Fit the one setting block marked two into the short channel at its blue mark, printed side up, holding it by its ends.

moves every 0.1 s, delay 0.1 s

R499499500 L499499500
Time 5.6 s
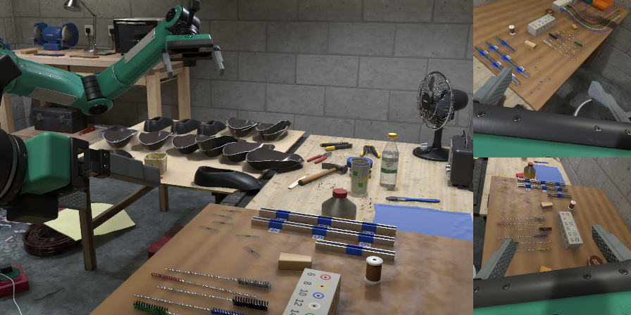C517 R463551388560543568580459456110e372600356 L478543550519548414402501479110e397568628

R499497500 L499497500
R498491501e501492500 L498491500e500492500
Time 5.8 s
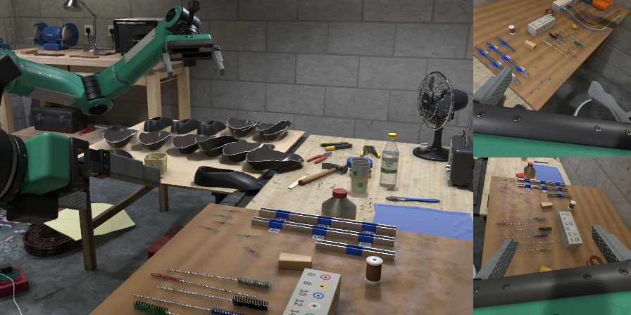C517 R463551388560543568580459456110e372599356 L478542550519548414402501479110e397568628

R498483501e500483500 L498483501e500484500
R498476501e501477499 L498476501e501478499
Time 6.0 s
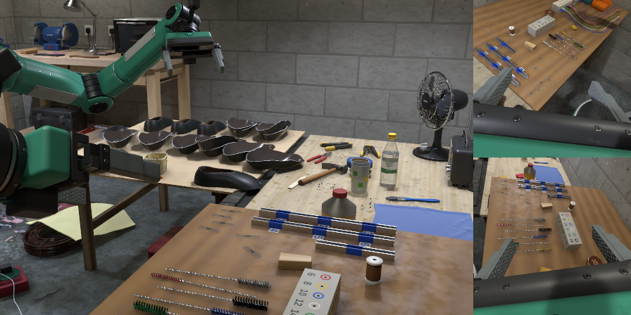C517 R463548388560543568580459456110e372596356 L478539550519548414402501479110e397565628

R498471500e503474497 L498472500e503476499
R499472500e503475497 L499473500e502476499
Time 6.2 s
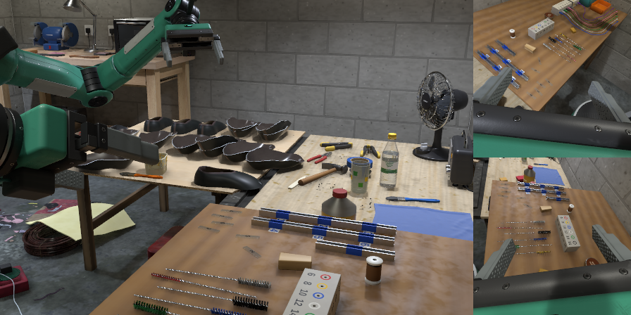C517 R463542388560543568580459456110e373591355 L478533550519548414402501479110e398560628

R499477500e501478499 L499478501e501478500
R499480501e500480500 L499480501e500480500
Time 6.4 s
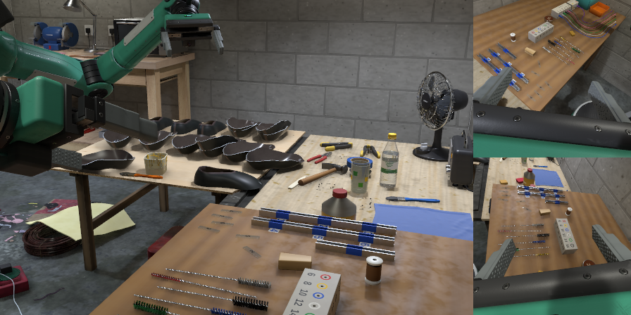C517 R463537388560543568580459456110e373586355 L478528550519548414402501479110e398555628

R499479501e500480500 L499479501e501480499
R499478501e500479500 L499478500e501480499
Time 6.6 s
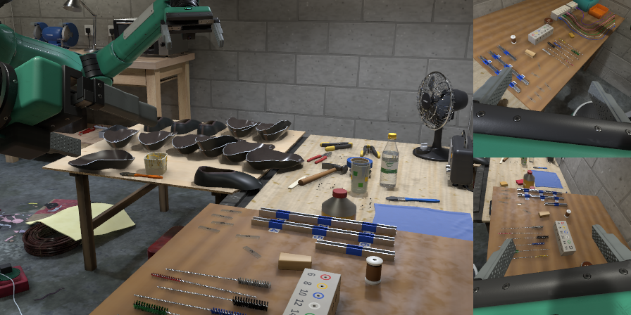C517 R463533388560543568580459456110e373582355 L478524550519548414402501479110e398551628

R498478500e500478500 L498478500e500479500
R498481500e499481501 L498482500e499481500
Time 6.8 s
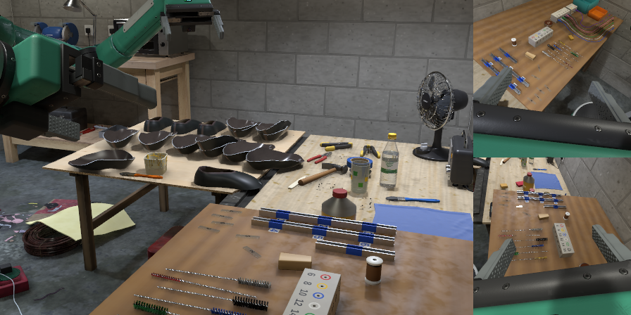C517 R463528388560543568580459456110e373577355 L478519550519548414402501479110e398546628

R498487501e497485503 L498487501e498485500
hold
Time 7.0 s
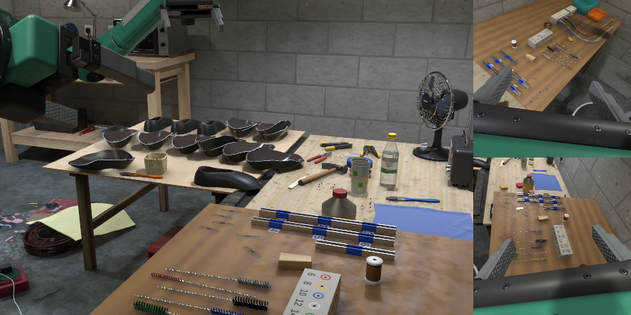C517 R463525388560543568580459456110e372574356 L478516550519548414402501479110e397543628

hold
R499499500
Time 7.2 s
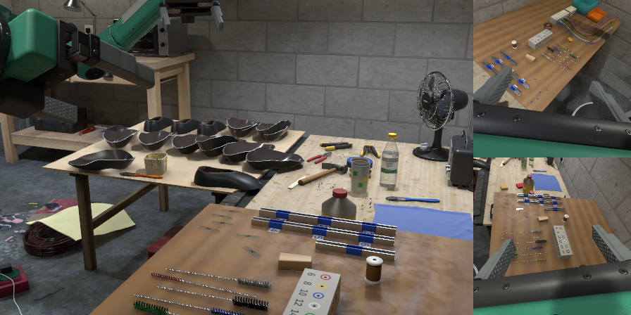C517 R463525388560543568580459456110e372573356 L478517550519548414402501479110e397542628

L499498500
hold
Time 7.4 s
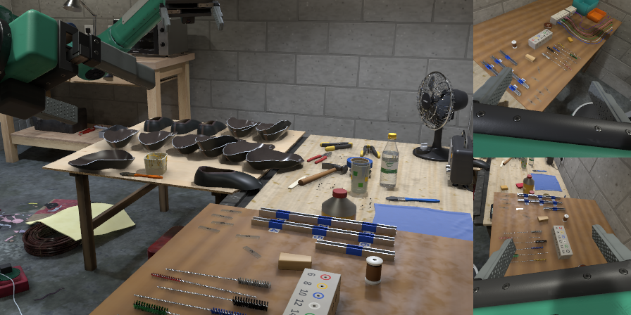C517 R463525388560543568580459456110e372573356 L478516550519548414402501479110e397542628

R500501504500500500460
R504506513500500500460
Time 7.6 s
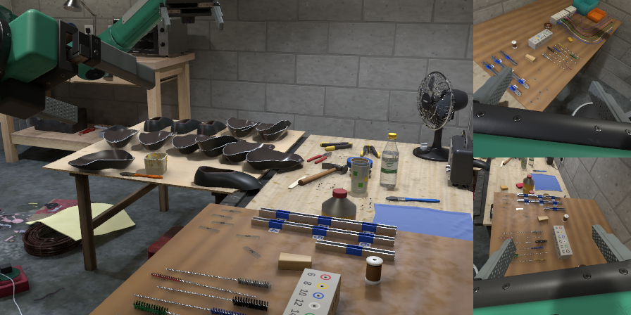C517 R463526388559543568580459456102e372573356 L478516550519548414402501479110e397542628

R510512523500500500461
R515519532
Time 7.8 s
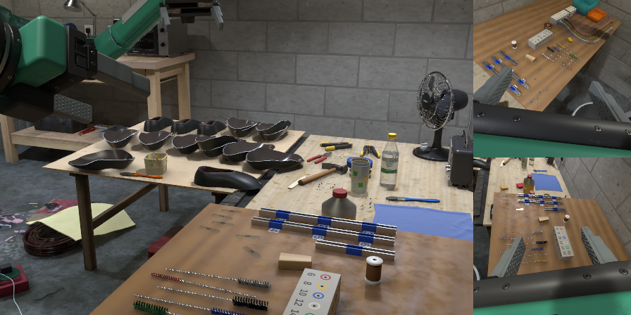C517 R465528393559543568580460456063e372574357 L478516550519548414402501479110e397542628

R517523538
R517525540
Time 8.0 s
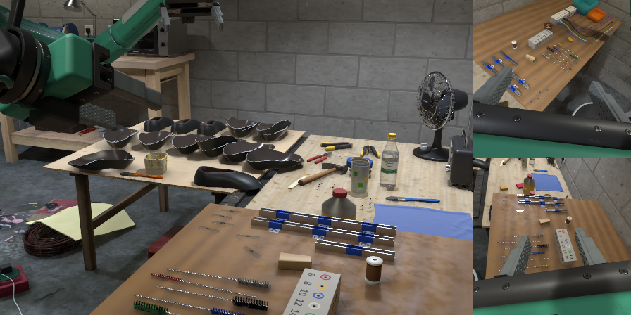C517 R469533400559543568580460456063e372576358 L478516550519548414402501479110e397542628

R517525541
R518526541
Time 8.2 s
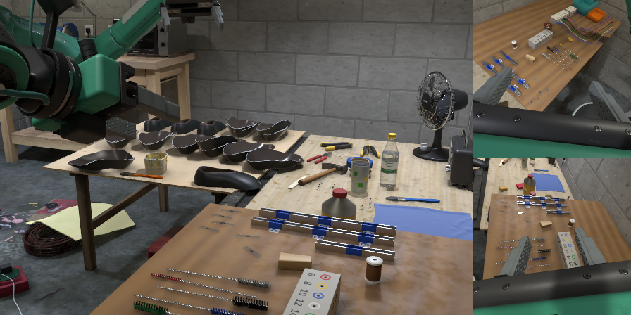C517 R474539409559543568580460456063e373577360 L478516550519548414402501479110e397542628

R518526540
R517526539
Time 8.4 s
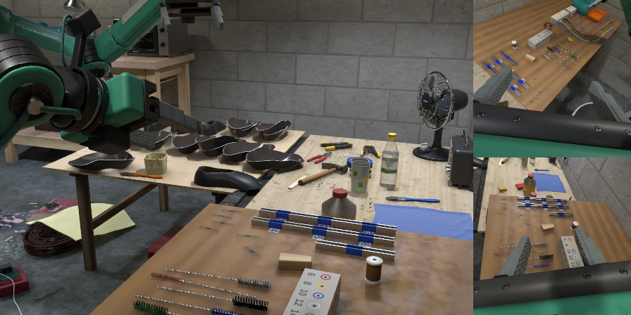C517 R478544417559543568580460456063e375579361 L478516550519548414402501479110e397542628

R517527539499502501500e516508510
R517528538498505504500
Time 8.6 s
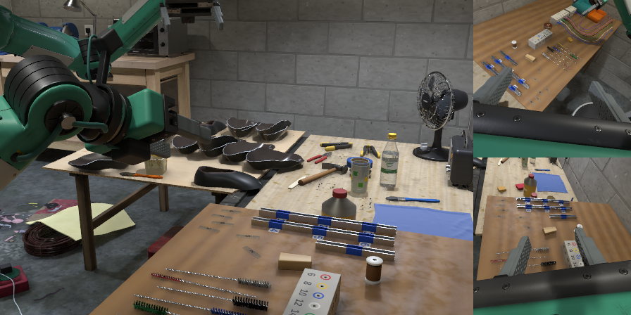C517 R481549424559543568580460456063e377579361 L478516550519548414402501479110e397542628

R517529537498507508500
R516529535498510511500
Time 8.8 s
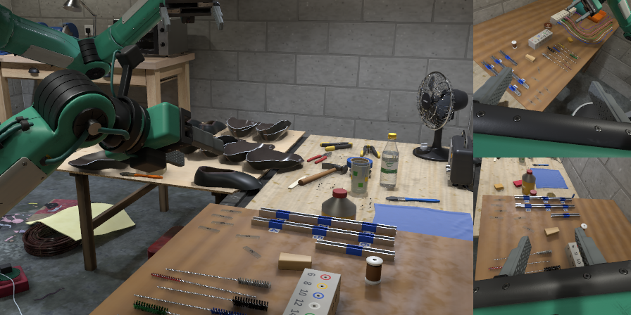C517 R486557434560548564580464452063e383581364 L478516550519548414402501479110e397542628

R516530534497512513500
R516531533497513513500e534520532
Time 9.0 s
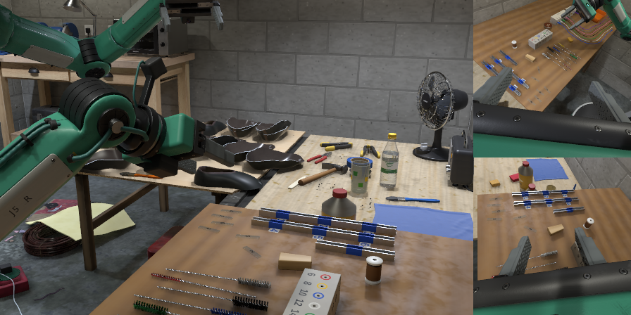C517 R490563441561554558579470446063e390583367 L478516550519548414402501479110e397542628

R515532532497513513500e530534557
R514532533497512513500e524540577
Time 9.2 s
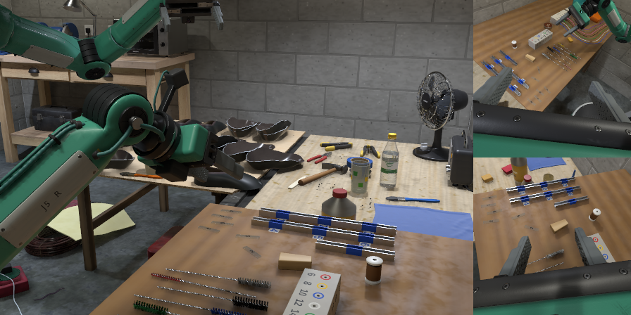C517 R494570447560561551575477439063e396590378 L478516550519548414402501479110e397542628

R513531533497512513500e518536585
R513533532497512513500e512529588
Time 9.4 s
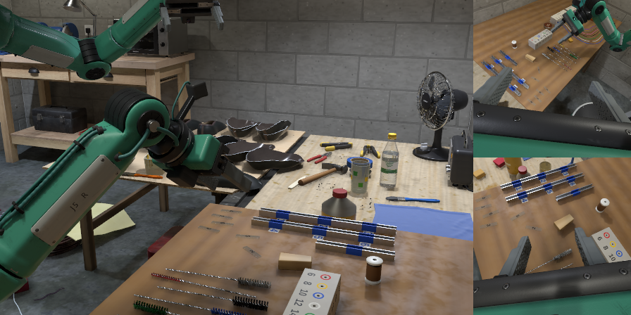C517 R497577454558567545572483433063e401598395 L478516550519548414402501479110e397542628

R512535531497512513500e507521588
R511536529497512513500e502513587
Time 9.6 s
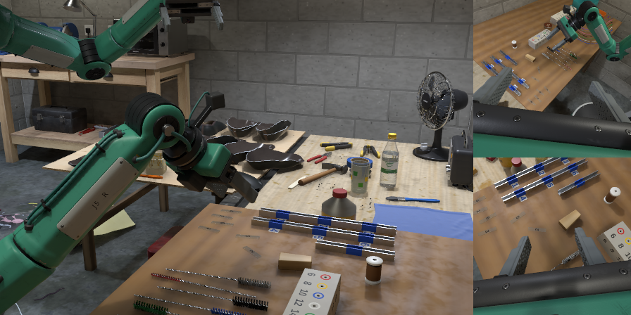C517 R500584461555574539567489427063e402603414 L478516550519548414402501479110e397542628

R511537527497512513500e499505583
R510539525497512513500e496498579
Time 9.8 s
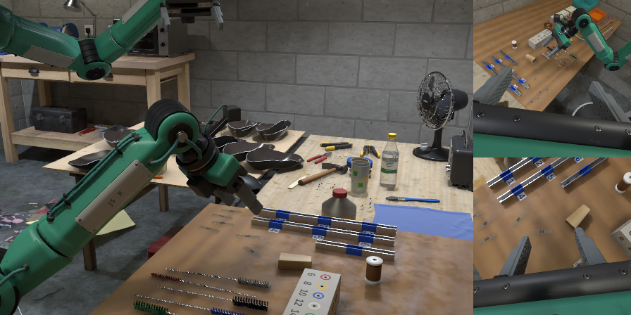C517 R503592467551580533561494421063e402604432 L478516550519548414402501479110e397542628

R508537522497511512500e496493566
R505530515498509510500e499494541
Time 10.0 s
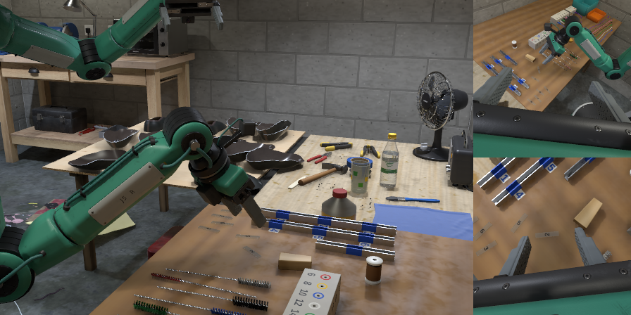C517 R506600472546584528555498417063e402603447 L478516551519547414402501479110e397542628

R502521508498507506500e501497518
R501510501
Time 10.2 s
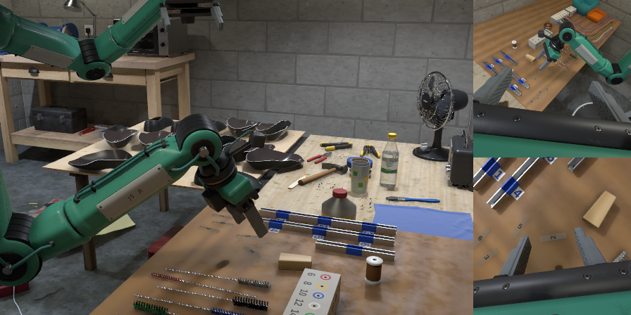C517 R506605474542587525551500414063e402602451 L478516551519547414402501479110e397542628

R500502499500501501500
hold
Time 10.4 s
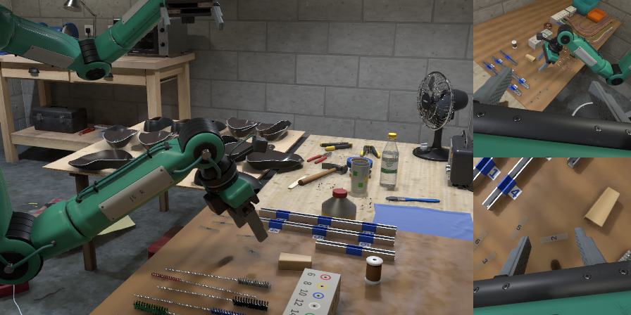C517 R506606474542588524550500413063e402602451 L478516550519547414402501479110e397542628

hold
hold
hold
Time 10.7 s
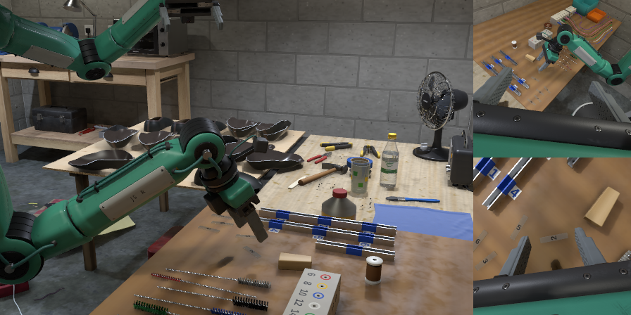C517 R507606475542588524550500413063e402602451 L478516551519547414402501479110e397542628

R499499498
R499499497
hold
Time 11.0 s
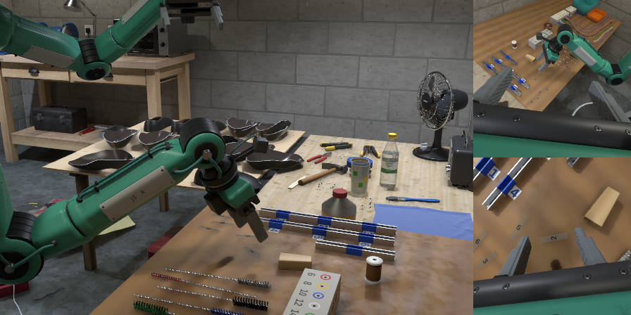C517 R506606474542588524550500413063e402602451 L478516550519547414402501479110e397542628

hold
hold
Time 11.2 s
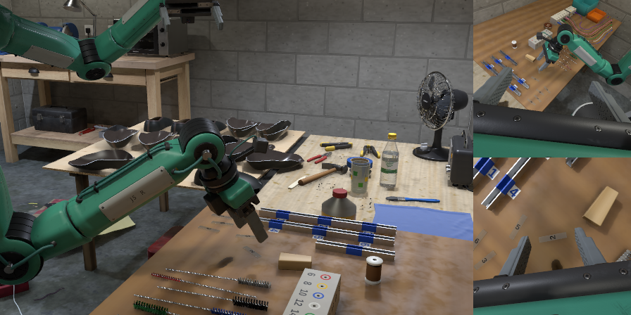C517 R506606474542588524550500413063e402602451 L478516550519547414402501479110e397542628

R501505501500499500500
R502511503500498500500
